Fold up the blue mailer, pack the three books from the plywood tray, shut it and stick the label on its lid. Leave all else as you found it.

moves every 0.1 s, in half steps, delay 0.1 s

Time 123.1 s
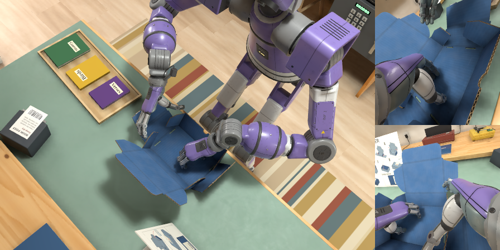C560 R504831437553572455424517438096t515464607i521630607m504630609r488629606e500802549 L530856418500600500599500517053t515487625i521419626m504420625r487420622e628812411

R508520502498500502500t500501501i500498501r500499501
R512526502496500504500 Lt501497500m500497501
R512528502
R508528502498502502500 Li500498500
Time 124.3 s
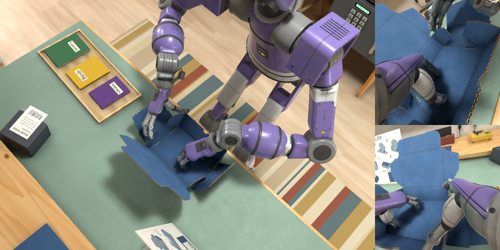C560 R508839440548572451422509437096t515465608i521627609m506630608r488629606e509805555 L530856418500600500599500517053t515487624i521418625m504420625r487420622e628812411

R512518512494500506500e522502520 Lt501496500
R512520510492500506500m495495503 Li499501500
R512524510490500508500m495495503
R510526510490500510500m495495503
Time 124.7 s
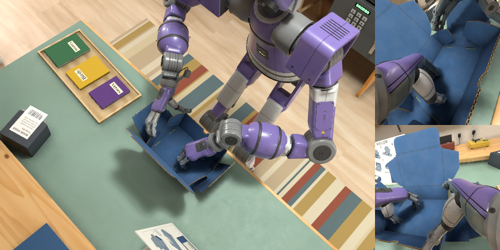C560 R511841442543572446422499437096t516465608i521627609m506630609r488629606e513805559 L530856418500600500599500517053t515487624i521418625m504420625r487420622e628812411

R510528510490500510500 Li500502501
R508524506494500506500m494495503
R504516502498500500500
Rm494494503
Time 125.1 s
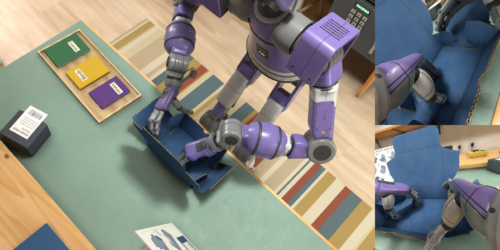C560 R513845444536571439423486438096t516465608i521627609m506629610r488629606e522806563 L530856418499600500599501517053t515487624i521419626m504420625r487420622e628812411

Rm494494503 Li500502500
Rt499502502i500500501m495494504r500498501 Lt502495501
R496508498504500496500t499508506i500494505m498492506r500493506 Li500502500
R494508498502500498500t500512509i500489509m498488509r500488509
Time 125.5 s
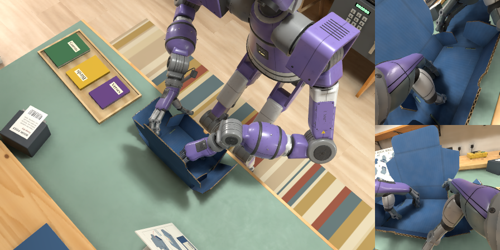C560 R513845444536570438423485438096t516465608i521628609m505628610r488629606e522806563 L530856418499600500599501517053t515487624i521419626m504419625r487420622e628812411

R492510498t500512508i500488509m498487509r500489509
R492510498500500498500t499502503i500488508m497487509r500488508 Li500503500
R492512496500500500500t497496496i500488507m497487508r500489507
R492512496t497499499i500498501m497499500r500497502
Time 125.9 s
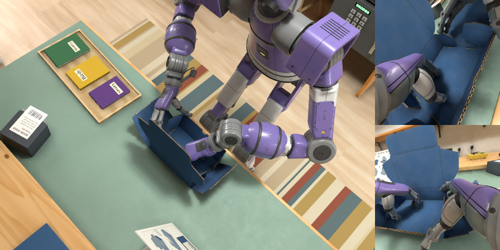C560 R512844444536569437423484438096t519472614i521615619m507618619r488616617e522806563 L530856418500600500599500517053t515487625i521419626m504419625r487420622e628812411

R492512498t497503501 Lt502495500i500504499
R492512498t497508505i500500499m496499499r500501500
R490512498t496508504r500498501
Li500499500m500498501
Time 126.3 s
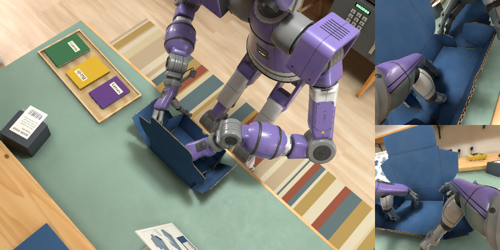C560 R511845444535569437423483438096t520472614i521612620m508617619r488612619e522806563 L530856418500600500599500517051t515486625i521422625m504418625r487420622e628812411

R492512500t496504502i500498501m496497502r500497501
R492512500506500496500 Li500498501m500499502
R492510500508500494500t498503501i500498501m495497502r500498501 Lt502496500
R494512500508500492500t499502501i500498501m494497502r500498501 Li500498501
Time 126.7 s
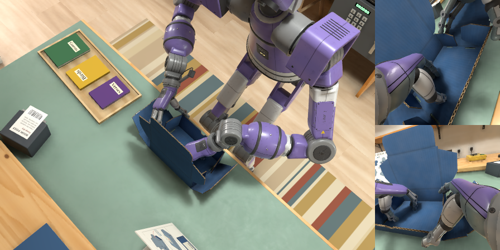C560 R510845444535569437423482438096t516478617i521608622m510614619r488609621e521806563 L530856418500600500599500517051t515486625i521421625m504418625r487420622e628812411

R494512500508500492500 Li500497500m500499501
R494514500510500492500t500503501i499498501m494496502
R494514498t500504502i499498501m494496503r500499500
R494516498508500492500t500505502i499497501m494495503r500499500 Li500498500m500500501
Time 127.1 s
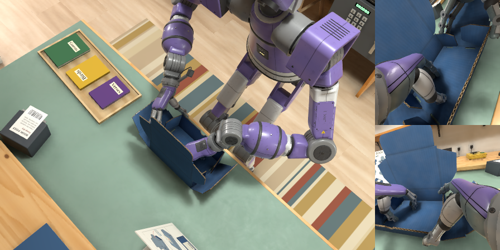C560 R510844444536570439423485438096t515480618i521606623m511613620r488607621e519805563 L530856418499600500599501517052t515487624i521420625m504419625r487420622e628812411

Rt500506502i500496501m493495503r500498500
Rt500508503i500493503m493492505r500496500
Rt500510503i499493503m493491505r500495500
Rt500510503
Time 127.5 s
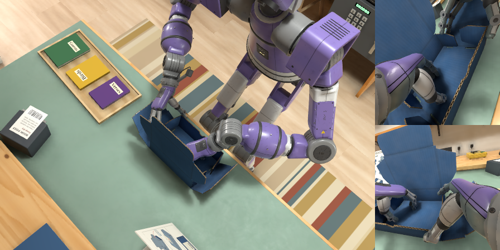C560 R509844444537570439423486438096t515485620i521602624m511611621r488604622e518805563 L530856418500600500599500517052t515487624i521420625m504419625r487420622e628812411

R500518498t500510503i500495502m493490504r500497500
Rt500510502i500495501m493489503 Lm499501501
Rt500510502i500495501 Lt502496499
Rt500511502i500496501m493488503 L504516500
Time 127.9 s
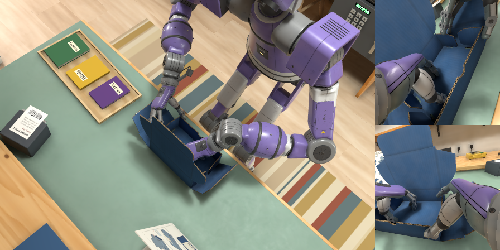C560 R509844445536570438423485438095t516492623i521594627m511610623r488600621e519805563 L530856418500600500599501517052t515487624i521420625m504419625r487420622e628812411

R500522498t500510502i500497501r500499500 L504498500
Rt500508502i500499500 L504466500t501498500m500501501e500490484
Rt500506501i500501500m493489503 L502426498t499502501i500501500
Rt499508503i500498498m492484502r500495500 L500402496500500502500t498503501m501500499
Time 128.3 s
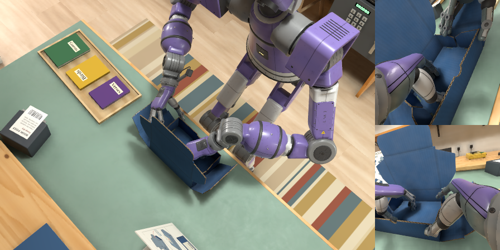C560 R509844445536570438423485438090t516495624i521590628m512610623r488599621e519805563 L530853418500600500599500517049t517483624i521418625m503419626r487420622e628811410

Rt499504502i500501497m492485502r500493500 L502400494502502502500
Rt499502502i500502498 L510406480504504510500m500500499
Rt499501501i500505499m493487503 L522424458508506522500t500501500
Rt499501500 L534438442512506530500
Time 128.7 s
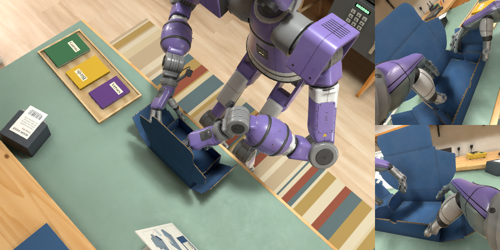C560 R509844444536570438423485438091t516492624i521589626m512609623r488593621e518805563 L531833416496600501599503516051t515486625i521419625m504420625r487420622e627807403

Rt500501500i500503499m492488502 L544452434514502530500
L554468432514494526500
Rt500499500i500502500 L566484424516484522500
L572498422516478520500
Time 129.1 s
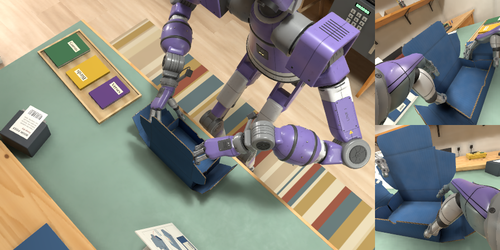C560 R509844444536570438423485438095t515491624i521593625m512608623r488592621e519805563 L539821404476597510596522516052t515487624i521419625m504420625r487420622e648793398

L570506424516474518500
Rt500501500m493489503 L558516436518474516500
Rt500501500 L542530454520474516500
Ri500501500 L532542464520472516500
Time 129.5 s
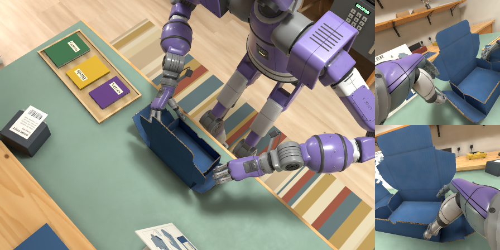C560 R509844444536570438423485438096t515490624i521595626m512608622r488592621e519805563 L553821389461591516588532535052t515487624i521420625m504420625r487420622e666774400

L530546470520472516500
Rm492489503 L528546470518474516500
L528548470520474516500
L522536478516478512500
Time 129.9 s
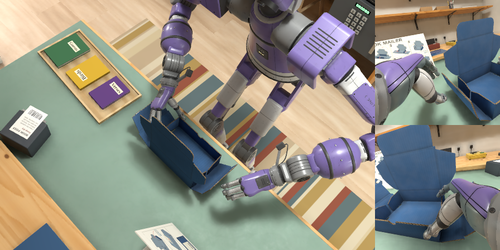C560 R509844444536570438423485438096t516489623i521596626m512609622r488592621e519805563 L559830382447582520575535557052t515487624i521420625m504420625r487420622e670776406

L510518488
hold
L498502498
hold
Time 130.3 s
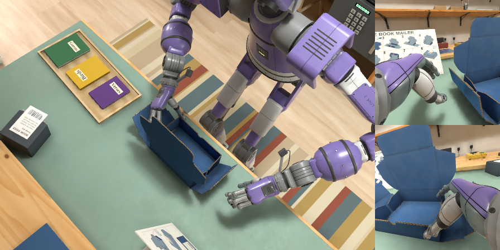C560 R509844444536570438423485438096t516489623i521596626m512609622r488592621e519805563 L562834379441578520567534566052t515487624i521420625m504420625r487420622e671777408

L494520506502496504500
L484554516506492514500
L470568528506490518500
L462552536504492514500
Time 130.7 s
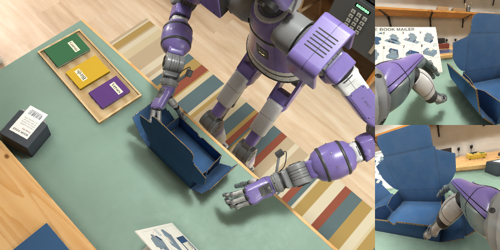C560 R509844444536570438423485438096t516489623i521596626m512609622r488592621e519805563 L560841382435574520562536569052t515487624i521420625m504420625r487420622e669782410

L458532542502496508500
L462516538
L466504532492502500500
L474494530480508498500
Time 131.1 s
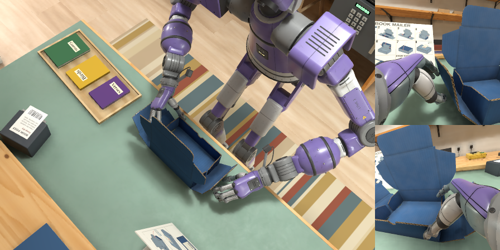C560 R509844444536570438423485438096t516489623i521596626m512609622r488592621e519805563 L551847390431570518558539571052t515487624i521420625m504420625r487420622e664797420

L478486526470514498500
L480484524466516498500
L480488522466520500500
L480490520468522500500
